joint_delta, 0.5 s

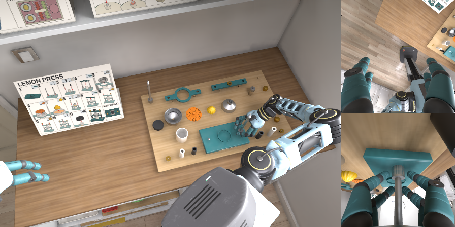R joints 78 110 -127 88 -32 57 -37, 227 -493 927, 26 58 -77, -92 40 0, 35, tips 19 -25 131, 19 26 131, -19 14 129, -19 -15 129. L joints 160 35 -129 73 -42 115 -61, 411 260 1468, 0 0 -100, 0 -100 0, 112, tips 19 66 131, 19 -66 131, -19 -66 131, -19 66 131. Torso joints 835. Base. Camera 98 81 2047, 33 -32 -89, -69 -72 0

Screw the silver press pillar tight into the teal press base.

R492404517420438624381503t500498500i500501500m500512501r500489501 L499499500499500500499500 B500500500
